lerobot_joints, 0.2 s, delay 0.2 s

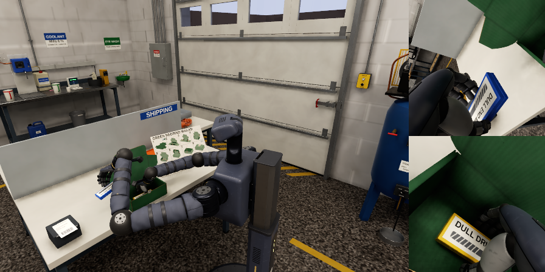R joints 73 1 -81 68 34 -87 79, 635 52 822, -1 -3 -100, 97 -23 0, 68, tips 15 5 124, 22 88 126, 4 88 126, -12 88 122, -27 90 109. L joints 81 50 -54 103 54 -96 21, 592 293 1043, 8 33 -94, -97 22 0, 46, tips 15 -18 124, 21 -80 125, 4 -77 125, -13 -69 121, -27 -75 109. Torso joints 604. Base. Camera -371 929 1739, 49 -78 -38, -85 -52 -2
{"right_j1.pos": 73.4, "right_j2.pos": 0.6, "right_j3.pos": -80.7, "right_j4.pos": 68.4, "right_j5.pos": 34.5, "right_j6.pos": -86.6, "right_j7.pos": 79.0, "right_grip.pos": 71, "right_thumb_x.pos": 14.8, "right_thumb_y.pos": 5.1, "right_thumb_z.pos": 124.3, "right_index_x.pos": 21.5, "right_index_y.pos": 88.1, "right_index_z.pos": 125.8, "right_middle_x.pos": 4.0, "right_middle_y.pos": 87.5, "right_middle_z.pos": 125.5, "right_ring_x.pos": -12.1, "right_ring_y.pos": 88.4, "right_ring_z.pos": 121.8, "right_little_x.pos": -27.2, "right_little_y.pos": 89.7, "right_little_z.pos": 108.6, "left_j1.pos": 80.8, "left_j2.pos": 49.7, "left_j3.pos": -54.3, "left_j4.pos": 103.4, "left_j5.pos": 54.0, "left_j6.pos": -96.0, "left_j7.pos": 20.6, "left_grip.pos": 48, "left_thumb_x.pos": 15.1, "left_thumb_y.pos": -18.0, "left_thumb_z.pos": 124.2, "left_index_x.pos": 20.8, "left_index_y.pos": -80.5, "left_index_z.pos": 125.2, "left_middle_x.pos": 3.6, "left_middle_y.pos": -77.1, "left_middle_z.pos": 125.2, "left_ring_x.pos": -12.6, "left_ring_y.pos": -69.4, "left_ring_z.pos": 120.6, "left_little_x.pos": -27.3, "left_little_y.pos": -74.6, "left_little_z.pos": 108.9, "t1.pos": 603.6, "forward.pos": 0.0, "left.pos": 0.0, "turn_left.pos": 0.0}

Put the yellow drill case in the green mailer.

{"right_j1.pos": 79.0, "right_j2.pos": 0.7, "right_j3.pos": -76.7, "right_j4.pos": 70.8, "right_j5.pos": 38.2, "right_j6.pos": -92.7, "right_j7.pos": 76.3, "right_grip.pos": 70, "right_thumb_x.pos": 14.8, "right_thumb_y.pos": 5.4, "right_thumb_z.pos": 124.3, "right_index_x.pos": 21.6, "right_index_y.pos": 87.8, "right_index_z.pos": 125.8, "right_middle_x.pos": 4.0, "right_middle_y.pos": 87.3, "right_middle_z.pos": 125.5, "right_ring_x.pos": -12.0, "right_ring_y.pos": 88.3, "right_ring_z.pos": 121.8, "right_little_x.pos": -27.2, "right_little_y.pos": 89.8, "right_little_z.pos": 108.6, "left_j1.pos": 80.9, "left_j2.pos": 49.7, "left_j3.pos": -54.2, "left_j4.pos": 103.4, "left_j5.pos": 54.1, "left_j6.pos": -96.1, "left_j7.pos": 20.6, "left_grip.pos": 32, "left_thumb_x.pos": 19.0, "left_thumb_y.pos": -58.9, "left_thumb_z.pos": 109.3, "left_index_x.pos": 19.6, "left_index_y.pos": -51.5, "left_index_z.pos": 117.6, "left_middle_x.pos": 4.2, "left_middle_y.pos": -65.3, "left_middle_z.pos": 122.0, "left_ring_x.pos": -12.6, "left_ring_y.pos": -69.2, "left_ring_z.pos": 120.6, "left_little_x.pos": -27.3, "left_little_y.pos": -74.4, "left_little_z.pos": 108.9, "t1.pos": 603.7, "forward.pos": 0.0, "left.pos": 0.0, "turn_left.pos": 0.0}
